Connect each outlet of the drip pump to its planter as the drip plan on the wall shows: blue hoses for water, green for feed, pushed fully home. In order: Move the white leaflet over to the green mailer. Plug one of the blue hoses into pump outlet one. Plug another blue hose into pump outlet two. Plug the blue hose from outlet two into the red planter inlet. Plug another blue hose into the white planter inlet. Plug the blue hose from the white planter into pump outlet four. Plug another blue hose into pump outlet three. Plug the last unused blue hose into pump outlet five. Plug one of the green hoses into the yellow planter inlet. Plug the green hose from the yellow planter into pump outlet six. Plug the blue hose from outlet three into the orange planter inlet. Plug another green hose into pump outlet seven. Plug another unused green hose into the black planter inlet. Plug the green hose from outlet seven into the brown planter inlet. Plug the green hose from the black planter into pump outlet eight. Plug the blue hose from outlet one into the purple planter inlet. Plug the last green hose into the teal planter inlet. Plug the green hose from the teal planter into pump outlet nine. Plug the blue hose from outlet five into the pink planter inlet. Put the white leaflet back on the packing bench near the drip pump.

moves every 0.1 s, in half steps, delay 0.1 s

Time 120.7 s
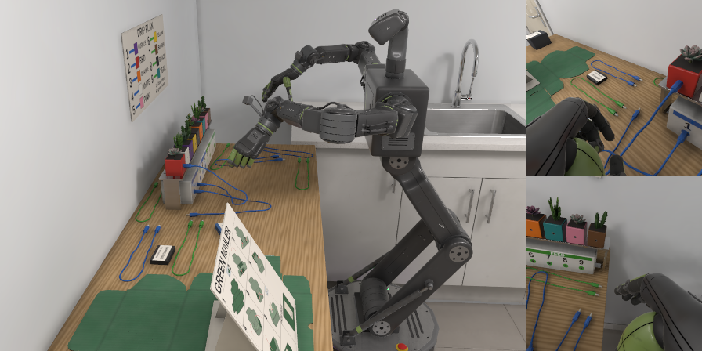C525 R516646749486591461406500534096t515488623i521606624m504606625r487607622l472604602e613609800 L479660610464591522551499586009t517470606i518436608m506456574r490459566l478460559e550609556

hold
hold
hold
B500500497
B500500487
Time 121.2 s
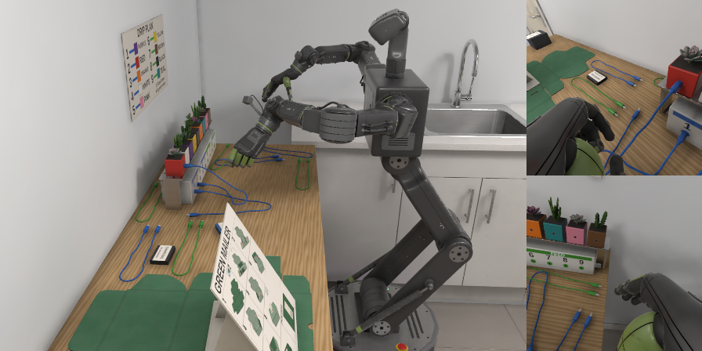C525 R516646749486591461406500534096t515488623i521606624m504606625r487607622l472604602e613609800 L479660610464591522551499586009t517470606i518436608m506456574r490459566l478460559e549609557

B500500470
B500500454
B501500442
B501500436
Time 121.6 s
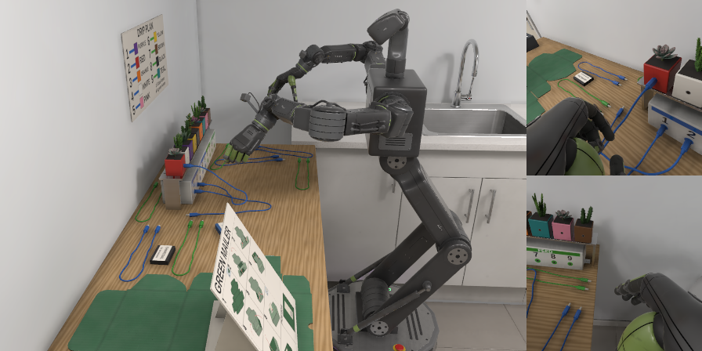C525 R526646759482591463410500544096t515488623i521606624m504606625r487607622l472604602e630609799 L474660625466590526560499580009t517470606i518436608m506456574r490459566l478460559e536609566

B500500435
B500500440
B500500450
B500500464
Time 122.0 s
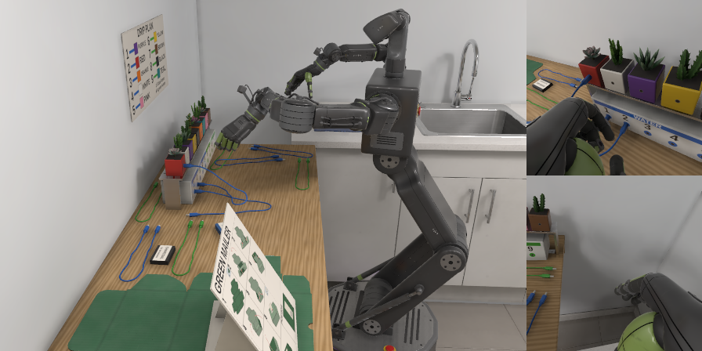C525 R544646775475591467420500560096t515488623i521606624m504606625r487607622l472604602e653609795 L469660653472591532574500568009t517470606i518436608m506456574r490459566l478460559e519609582

B500500481
hold
hold
hold
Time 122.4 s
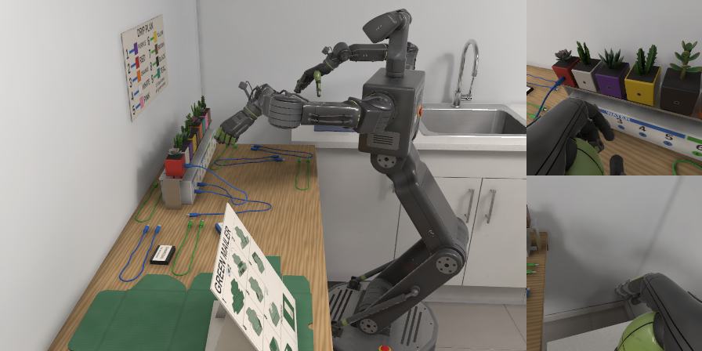C525 R550646779473591468423500564096t515488623i521606624m504606625r487607622l472604602e658609794 L468660660473591533577500564009t517470606i518436608m506456574r490459566l478460559e517609586

hold
hold
L517506537
L531514573500498500500
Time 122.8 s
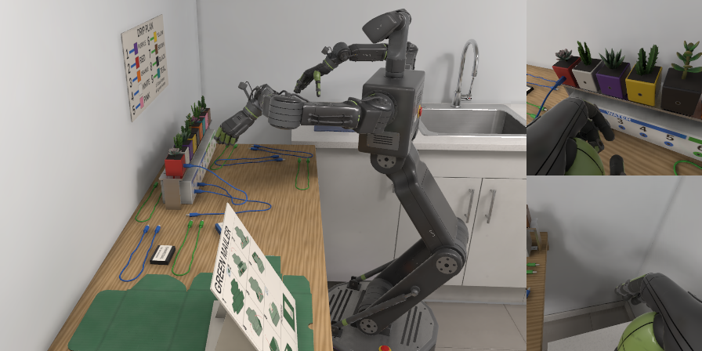C525 R550646779473591468423500564096t515488623i521606624m504606625r487607622l472604602e657609794 L469660661473590533577499564009t517470606i518436608m506456574r490459566l478460559e516609588

L537520590e468498594
L538518592e475498594
L539518588500498500500e479504597
L538516586e485508596
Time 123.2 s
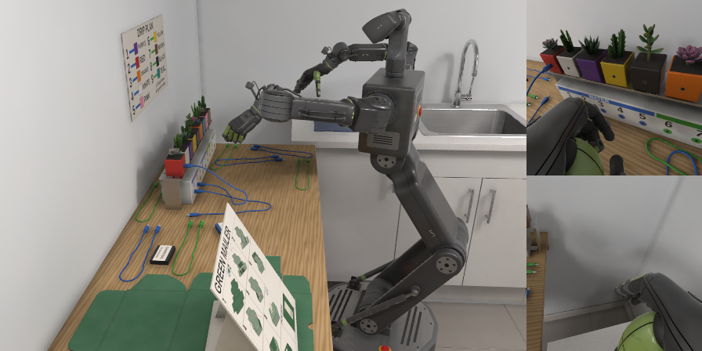C525 R550647779474591468423500564096t515488623i521606624m504606625r487607622l472604602e657609794 L476665680473591532576500565009t517470606i518436608m506456574r490459566l478460559e510609609

L538518586e492510596
L536518586e498514599
L536516586500498502500e504516598
L536518586e510518596
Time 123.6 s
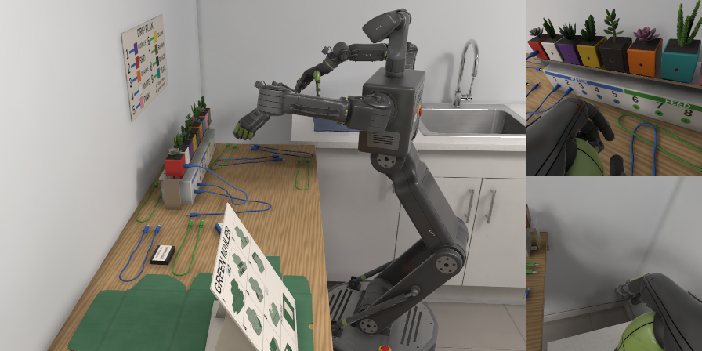C525 R550646779473591468423500564096t515488623i521606624m504606625r487607622l472604602e657609794 L484669700473591532575500566009t517470606i518436608m506456574r490459566l478460559e509612630

L536518586502498500500e518514594
L536518586
L538524584
L534532576500498502500
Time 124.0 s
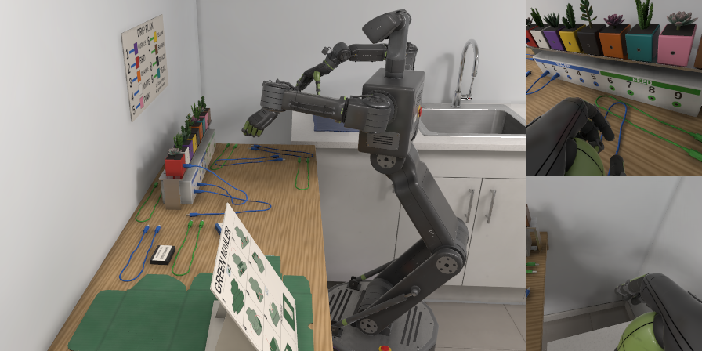C525 R550647779474591468423500564096t515488623i521606624m504606625r487607622l472604602e657609794 L492674719472591532574499567009t517470606i518436608m506456574r490459566l478460559e514616650

L522558552
Re498500500 L512574526e516562533
L506550507e506550509
L501516498e503518503
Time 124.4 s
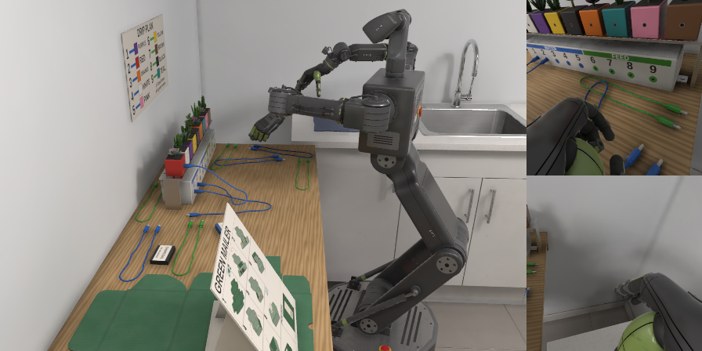C525 R550646779473591468423500564096t515488623i521606624m504606625r487607622l472604602e657608794 L497687730471591531574500568009t517470606i518436608m506456574r490459566l478460559e518627659

Le500504498
hold
hold
hold
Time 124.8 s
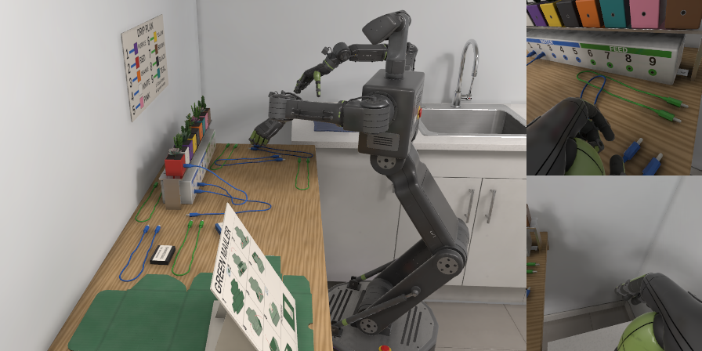C525 R550646779473591468423500564096t515488623i521606624m504606625r487607622l472604602e657609794 L497687730471590532574500567009t517470606i518436608m506456574r490459566l478460559e518627658

hold
hold
hold
hold
L491520506500502498500t500502500i500499500
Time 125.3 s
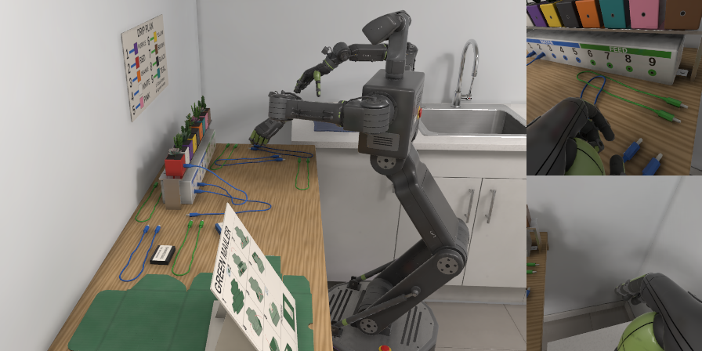C525 R550646779473591468423500564096t515488623i521606624m504606625r487607622l472604602e657609794 L496687730471590532574500567009t517470606i518436608m506456574r490459566l478460559e518627658

L483538514e512538509
L488538509502502500500i500499500e510544506
L495528503e506534501
L496522499e506532501
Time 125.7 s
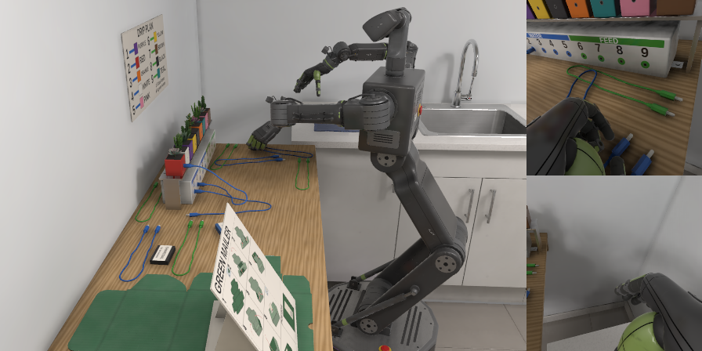C525 R550647779474591468423500564096t515488623i521606624m504606625r487607622l472604602e657608794 L494695732473591532575499566012t517472606i518434608m506456574r490459566l478460559e519635659

L490510500e507522503
L486508501e505514505
L488508503e506514509
L492506502e505512505
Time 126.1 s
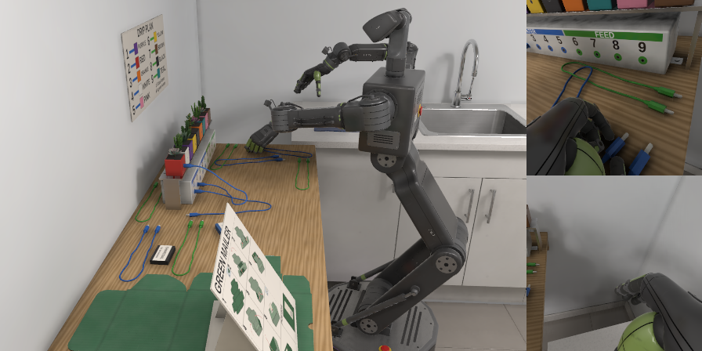C525 R550646779473591468423500564096t515488623i521606624m504606625r487607622l472604602e657608794 L492697733472590533575499566012t517472606i518435607m506456574r490459566l478460559e520638660

L496506499
Lt501500501
hold
Li499499501
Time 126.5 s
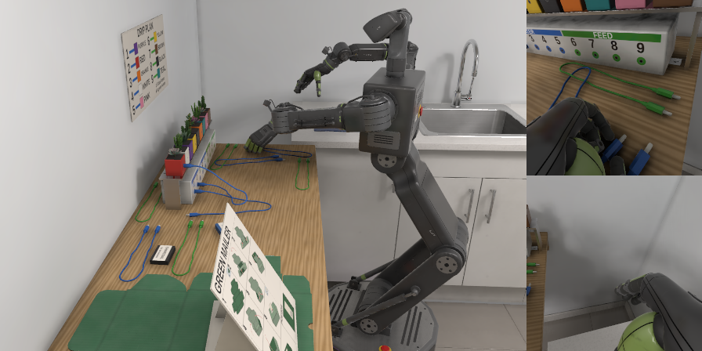C525 R550646779473591468423500564096t515488623i521606624m504606625r487607622l472604602e657608794 L491697733473590533575499566011t518472606i518435607m506456574r490459566l478460559e520639659

Lt500500501i499498501
hold
hold
Lt500499501i500499501
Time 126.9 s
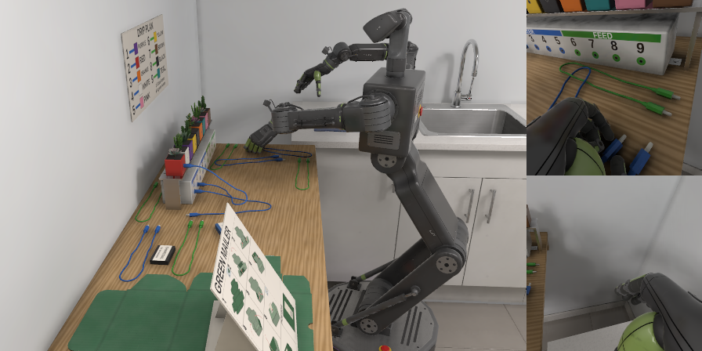C525 R550646779473591468423500564096t515488623i521606624m504606625r487607622l472604602e657608794 L491697733472590533575499566011t518472606i518435607m506456574r490459566l478460559e520639659

Lt500495500i501504501
hold
Li500505500
Li500505500
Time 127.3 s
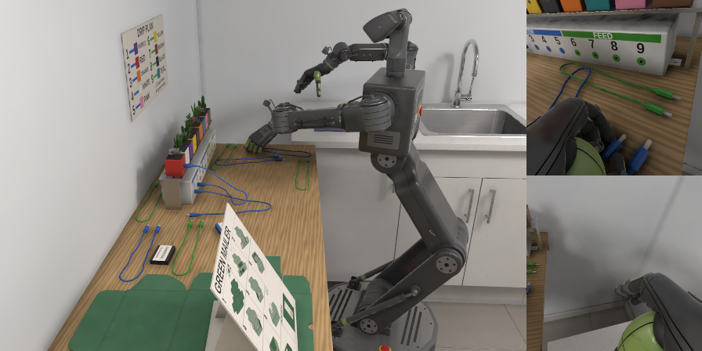C525 R550646779473591468423500564096t515488623i521606624m504606625r487607622l472604602e657608794 L491697733472590533575499566006t518468606i518439607m506456574r490459566l478460559e520639659

hold
Lt499502500i500500501
Lt500496498i501504498m500500499r500500499l501500499
Lt500492497i501507497m500500497r500500497l501500498
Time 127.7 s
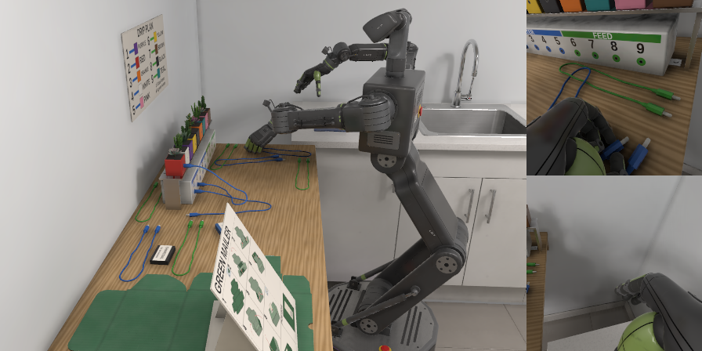C525 R550646779473591468423500564096t515488623i521606624m504606625r487607622l472604602e657608794 L491697733472590533575499566004t518468606i519441607m506456574r490459565l478460559e520639660

Lt500489496i501509496l501500497
Lt500490496i501509496m500500497r500500497
L503496497m500500497r500500497l501500498
L505484497m500500497l500500498e501508498
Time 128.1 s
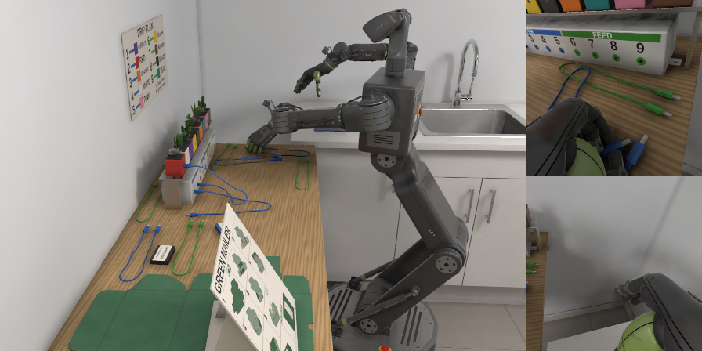C525 R550646779473591468423500564096t515488623i521606624m504606625r487607622l472604602e657608794 L491697733472590533575499566000t518465605i519443607m506456570r490460562l479460556e520639660

L506466492500502500500t501490496i502510495m500500497r500500497l500500498e496504493
L511454487t500493498i501507497m500500497l500500498
L517436477500506502500t500496499i501505499m500500497r500499497l500499498e480464478
L529418467500510500500i501505498m500500497l500499498e474450467
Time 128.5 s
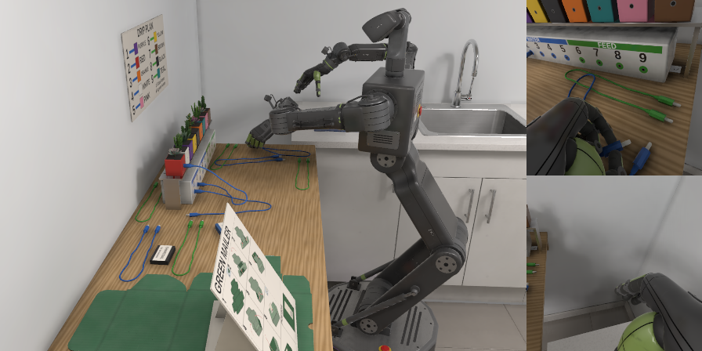C525 R550646779474591468423500564096t515488623i521606624m504606625r487607622l472604602e657608794 L493688731473590533577499564001t517465606i518443608m507456566r490460559l478460553e518636656

L533406457500510500500r500499498e474450461
L535404457500512500500t501494497i501507496m500499498r500499498l500499499e479454464
L533404457500512500500t501493496l500499499e482446465
L533406457500512500500t502492496i502508495r500499499e486420464
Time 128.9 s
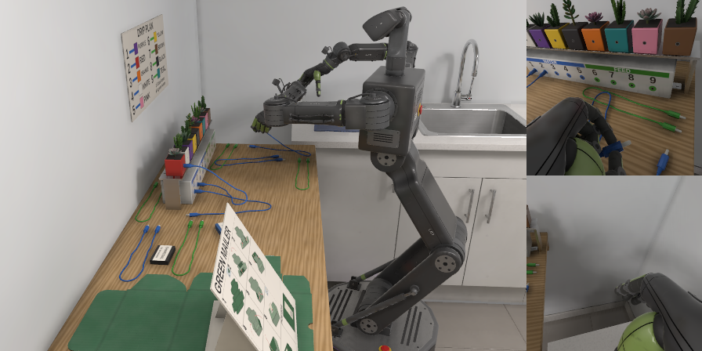C525 R550646779473591468423500564096t515488623i521606624m504606625r487607622l472604602e657608794 L500667722476590536582499558001t517465606i518443608m507455563r490458556l478459551e512625647

L535404455500512500500t502491496i502509495r500499499e493394463
L532404452500512500500t501490495i502510494e502380454
L527412440498514499500t501490495e508386439
L519414432498516499500t501489495e511402422
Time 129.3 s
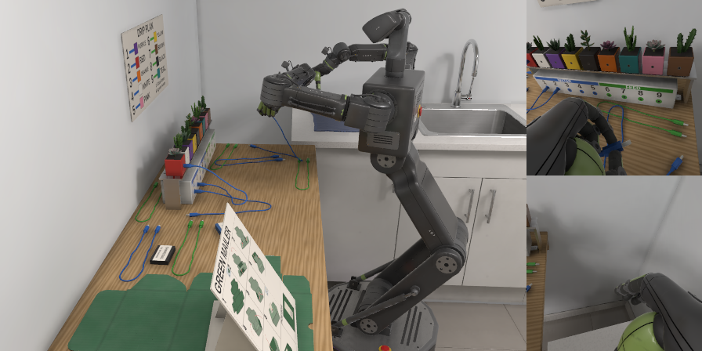C525 R550646779473591468423500564096t515488623i521606624m504606625r487607622l472604602e657608794 L507648712478590538587500549001t517465606i519443607m507455563r490457556l478458551e512602636

L513420423500516498500i502510494e518416410
L513422421500516498500e518438401
L507434414500512498500e516468400
L499452406500506500500t502491496i502510495e513490398
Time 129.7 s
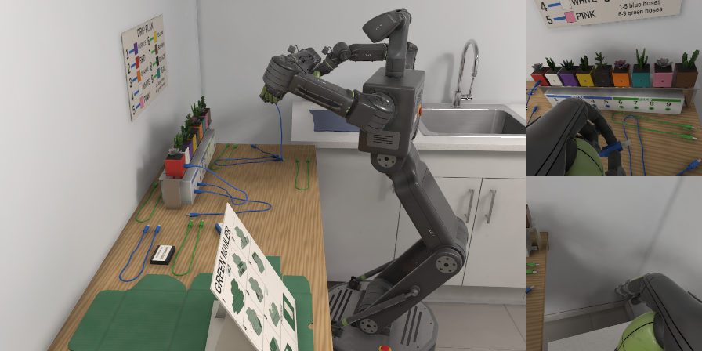C525 R550646779473591468423500564096t515488623i521606624m504606625r487607622l472604602e657608794 L509632695483590540592499540001t517465606i519443608m507455563r490457556l478458551e515589614

L489476400500498500500t502490495e514506400
L478500398498490499500
L473516400498486499500
L473522400500484500500
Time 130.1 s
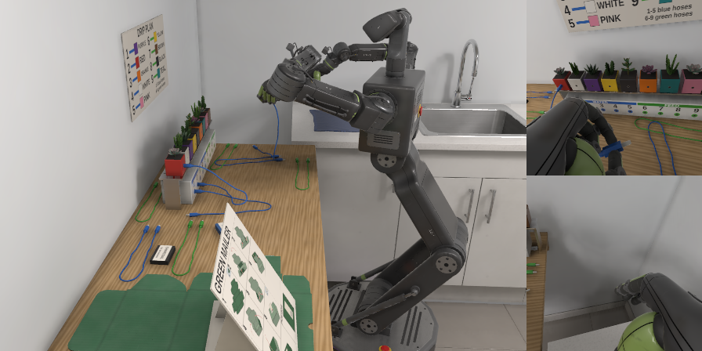C525 R550646779473591468423500564096t515488623i521606624m504606625r487607622l472604602e657608794 L505631674482590539590499544001t517465606i519443608m507455563r490457556l478458551e518593593

L474522397500484500500t501493497i501508496r500499500
L474520397500484500500t501496498i501505497e539538411
L467524401500480500500t501494498i501506497e541538419
L458530409501476498500t501493497i501507496
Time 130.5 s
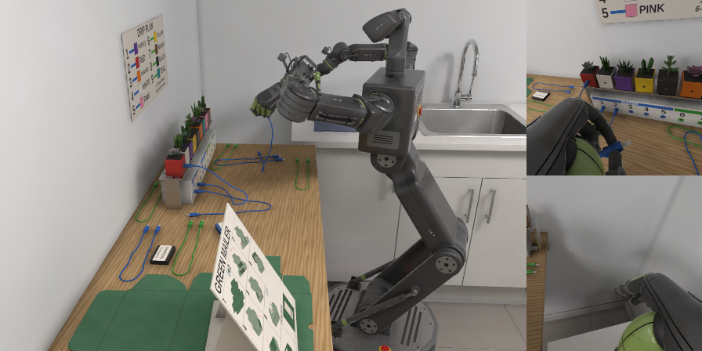C525 R550646779473591468423500564096t515488623i521606624m504606625r487607622l472604602e657608794 L498636652477590537583499556001t517466606i519443608m507455563r490457556l478458551e526602573

L446540424505472495500t501494497i501506497
L433550442507466494500t501495498i501505498
L427556451508462492500i501505497
L425556458510462491500t501493497i501507496
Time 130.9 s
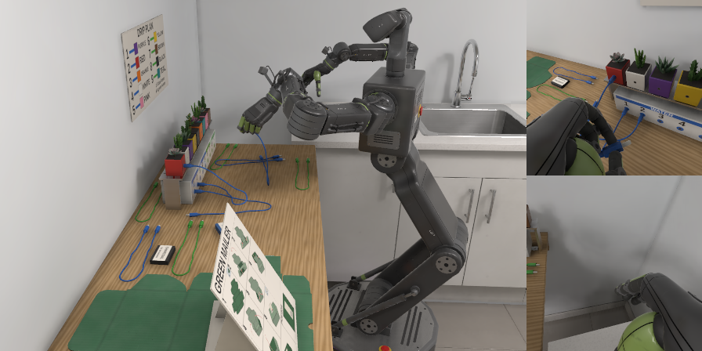C525 R550646779473591468423500564096t515488623i521606624m504606625r487607622l472604602e657608794 L484647638473590535567492574002t517466606i518443608m507455563r490457556l478458551e530610566

L423556458511462493500t501492496
L423556458509460494500t501491495i502509495
L424552462509462494500t501490495
L425546468509464494500t502489495i502510494
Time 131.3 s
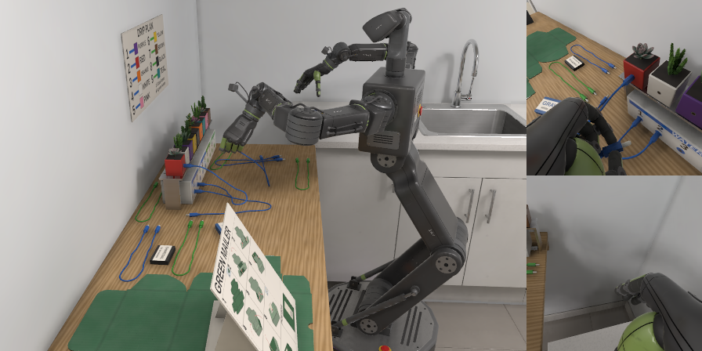C525 R550646779473591468423500564096t515488623i521606624m504606625r487607622l472604602e657608794 L467659630468589533543483589001t517465606i519443608m507455563r490457556l478458551e527614568

L428532480505468497500
L433518495502474500500
L454506505500484502500
hold
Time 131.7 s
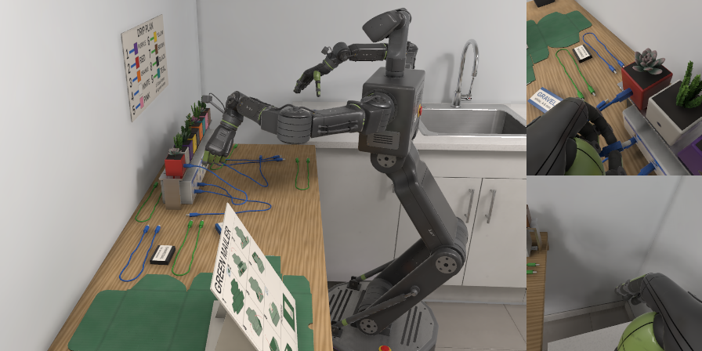C525 R550646779474591468423500564096t515488623i521606624m504606625r487607622l472604602e657608794 L452665627464589528525480595001t517465606i518443608m507455563r490457556l478458551e521615576

Lt501491496i502509495
Lt501494498i501506497
Lt501496498i501505497
L500498500
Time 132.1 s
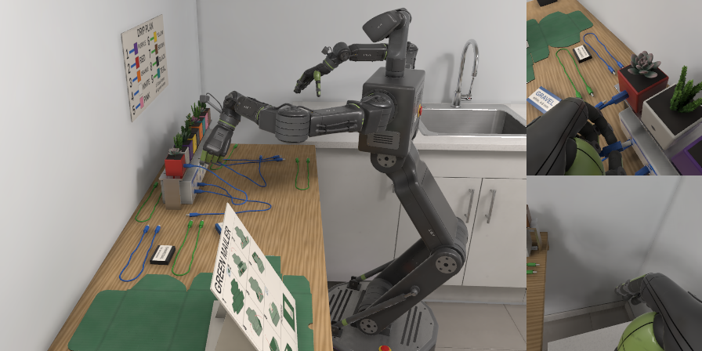C525 R550646779473591468423500564096t515488623i521606624m504606625r487607622l472604602e657608794 L452664627464589528525480595001t517465606i518443608m507455563r490457556l478458551e521615576

Lt501495498
hold
hold
hold
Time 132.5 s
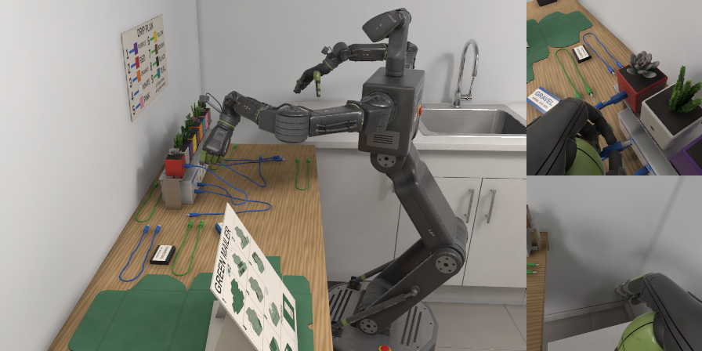C525 R550646779474591468423500564096t515488623i521606624m504606625r487607622l472604602e657608794 L452664627464589528525480595002t518466606i518443608m507455563r490457556l478458551e521615576

L488496503501490498500
L475494506501480494500e475490543
L467496510500478492500e473486551
L469494509499478494500
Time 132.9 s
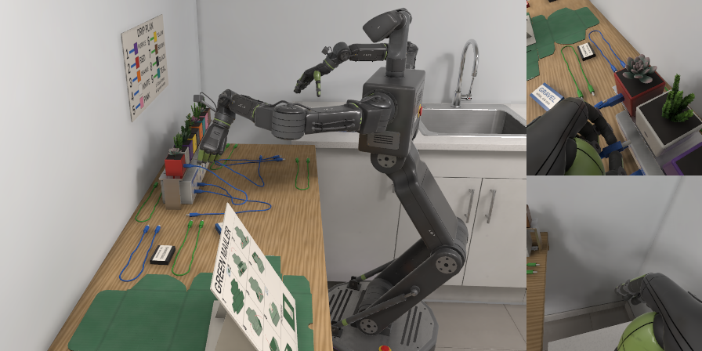C525 R550646779473591468423500564096t515488623i521606624m504606625r487607622l472604602e657608794 L447664628464590524513479597002t518466606i518443608m507455563r490457556l478458551e517614583

L479494505499486496500
L488494501
L496492499
L500488500
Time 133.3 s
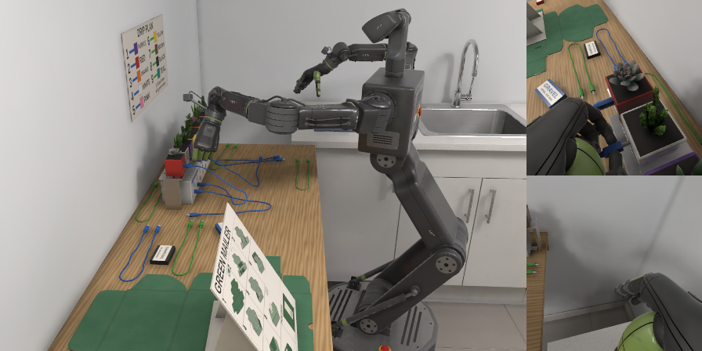C525 R550646779474591468423500564096t515488623i521606624m504606625r487607622l472604602e657609794 L444663629464591522507479598002t518466606i518443608m507455563r490457556l478458551e515613588

L500496500
L498508499t500494497
L496506499i501505498
L496496501500498500500t501495498
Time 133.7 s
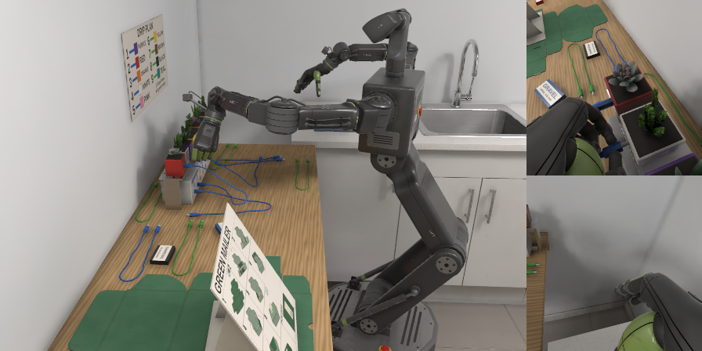C525 R550646779473591468423500564096t515488623i521606624m504606625r487607622l472604602e657609794 L443664629464591522507479598001t517465606i519443608m507455563r490457556l478458551e515614588

Lt501494497i501506497
L498496500t502493497i502507496
Lt502492496i502508495
Lt502491496i502510495
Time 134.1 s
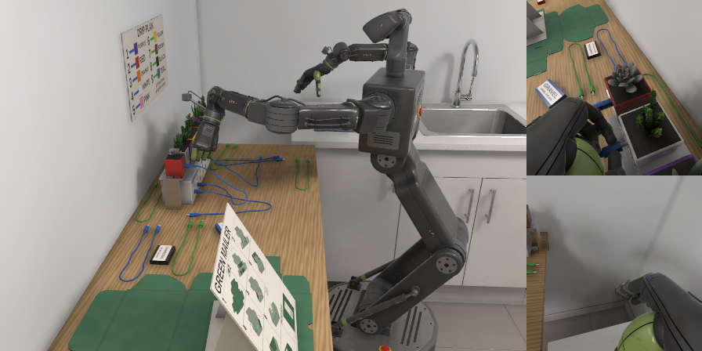C525 R550646779473591468423500564096t515488623i521606624m504606625r487607622l472604602e657608794 L443663629464591521506479598001t517465606i519443608m507455563r490457556l478458551e514613589

Lt501490495i501511494
L498496500t502487494i502513492
L494496501500492500500t503480488i504519486m500500501r500500501
L490496502500486502500t504478486i505522484
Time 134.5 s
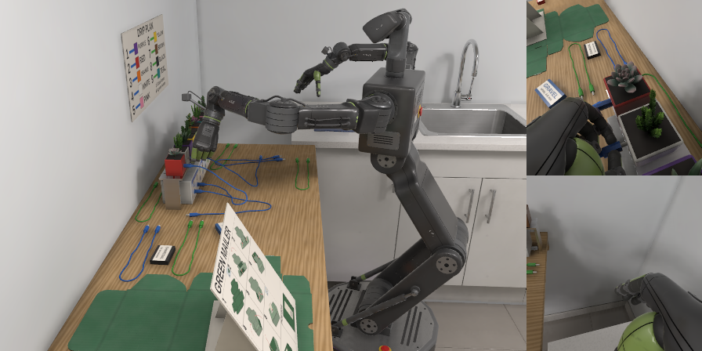C525 R550646779473591468423500564096t515488623i521606624m504606625r487607622l472604602e657608794 L443663629464591520503479598000t516464606i518443608m507455563r490457556l478458551e514613590

L489498505500486502500t504477486m500499500
L489496505500490500500m500500499r500500499
L486496503
L484496504i506523483
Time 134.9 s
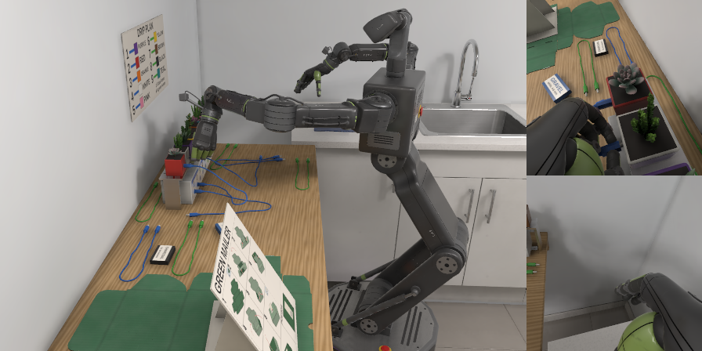C525 R550646779473591468423500564096t515488623i521606624m504606625r487607622l472604602e657608794 L442663630463591517496480598000t515463606i518442608m507455563r490457556l478458551e513614594

L482496504
L481496505
L479494505
L481494506
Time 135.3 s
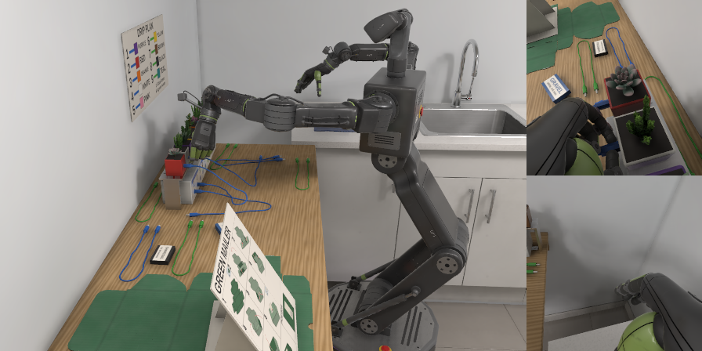C525 R550646778473591468423500564096t515488623i521606624m504606625r487607622l472604602e657608794 L440663630463591517495480598000t514463606i518442609m507455563r490457556l478458551e512614595

L487492507
hold
L494494501502506501500
L501496498502512501500t505484490i504519488
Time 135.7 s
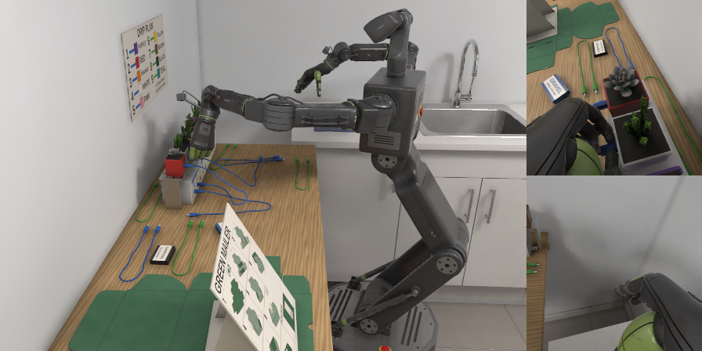C525 R550646779473591468423500564096t515488623i521606624m504606625r487607622l472604602e657608794 L440663630463591519498479598000t514463606i518442609m507455563r490457556l478458551e512614594

L503496497t501494497i501507497
Lt499501500i500499500
Lt499503500i500497500
Lt499505501i499495500
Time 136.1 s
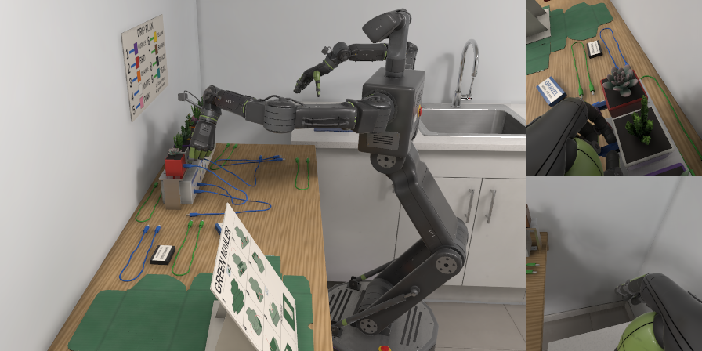C525 R550646779473591468423500564096t515488623i521606624m504606625r487607622l472604602e657608794 L440663630463591520501479598002t514465606i518440609m507455563r490457556l478458551e513614592

Lt501507501i499494499m500501505r500502504l501502504
Lt503504500m500501506r500501503l500501503
Li500499499m500500506r500502507l501502505
L503496497m500500506r500501504l500501504
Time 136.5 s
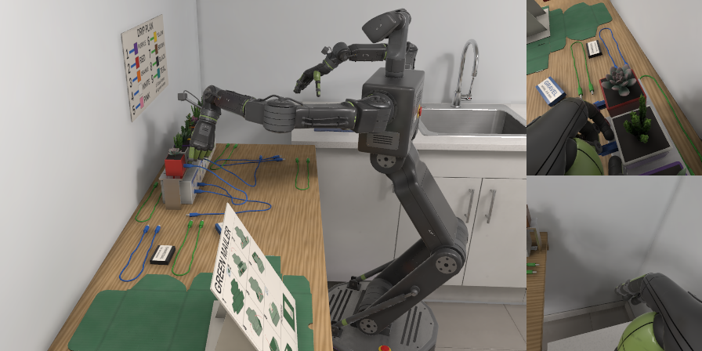C525 R550646779474591468423500564096t515488623i521606624m504606625r487607622l472604602e657609794 L440663630463591520501479598010t516470607i517434608m507456568r490459560l478460555e513614592

L509494496499504504500t501500500m500500505r500500504l500500503
L516492496499508506500t501500500m500500504r500500502l500500502
L518490496500510508500r500500502l501500502
L518490496500508508500
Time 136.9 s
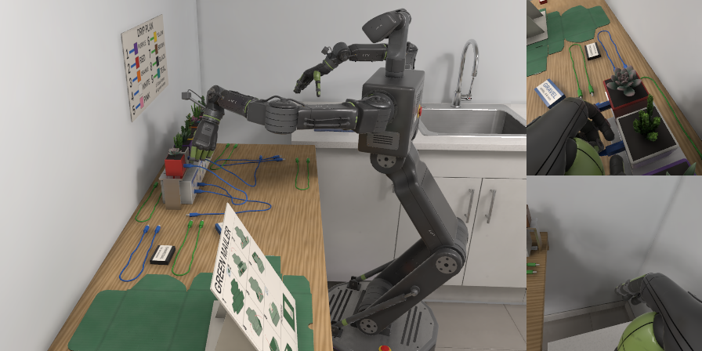C525 R550646779474591468423500564096t515488623i521606624m504606625r487607622l472604602e658609794 L443662629460589521506479598009t517470606i517435608m507456574r490459564l478461558e515613588

L512494497r500500502
L504498499500502500500r500501501
hold
L502498500
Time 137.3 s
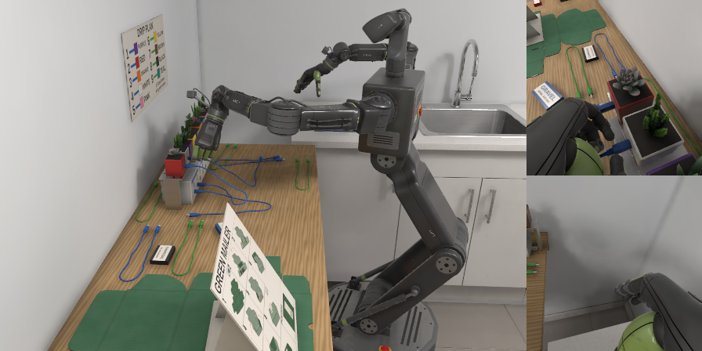C525 R550646779474591468423500564096t515488623i521606624m504606625r487607622l472604602e657609794 L444661629459589522509480598009t517470606i517435608m507456574r490460566l479461559e516614586

L508496498
L534484494499508502500
L564474493497518503500e526490453
L590482489491528504500e537492438
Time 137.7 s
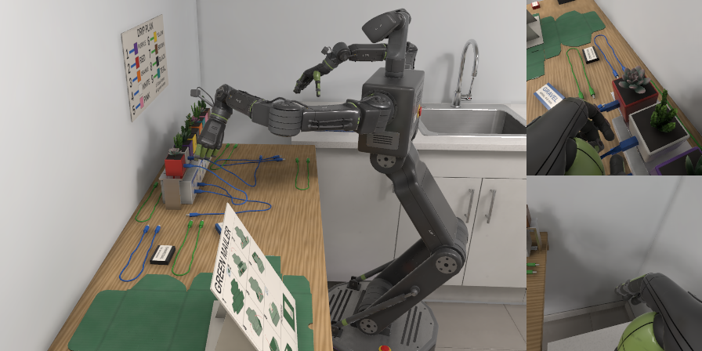C525 R550646779474591468423500564096t515488623i521606624m504606625r487607622l472604602e657609794 L451659629460589524515481597009t517470606i517435608m507456574r490460566l479461559e519613581

L603498491484536504500e541500437
L607508494481540505500e542508441
L603510501481542506500e539512448
L591512528485542506500e519508475
